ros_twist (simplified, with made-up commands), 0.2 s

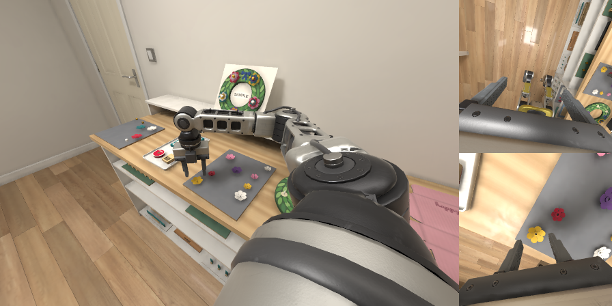R 434 -361 57, 0 0 -100, -76 -65 0, 52. L 389 106 395, 0 0 -100, 0 -100 0, 110. Base. Head -56 35. Camera 89 -73 446, 46 -68 -57, -83 -56 0

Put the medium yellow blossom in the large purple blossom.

right_twist: {linear: {x: -0.005, y: 0.002, z: -0.058}, angular: {x: 0.00, y: 0.00, z: 0.00}}
right_gripper: {position: 0.052}
left_twist: {linear: {x: 0.000, y: 0.000, z: 0.000}, angular: {x: 0.00, y: 0.00, z: 0.00}}
left_gripper: {position: 0.110}
cmd_vel: {linear: {x: 0.000, y: 0.000}, angular: {z: 0.00}}
head: {pan: 0.00, tilt: 0.00}
